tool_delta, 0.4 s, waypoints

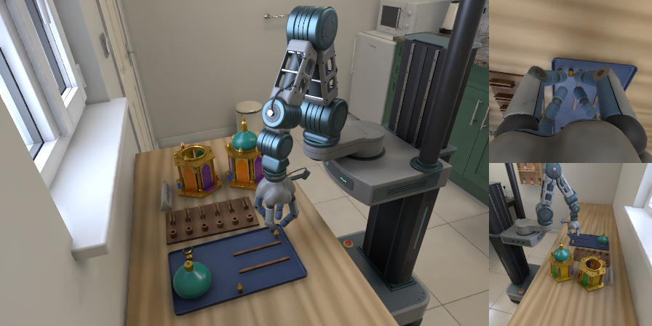R 50 653 704, 0 100 1, -39 1 -92, 25, tips 0 -22 158, 22 0 158, 0 22 157, -22 0 157. Base. Camera 730, -4 54 84, 100 7 0

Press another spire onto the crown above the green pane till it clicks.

R501501516499500500499t500499499i500500500m500500500r499500500 B500500500
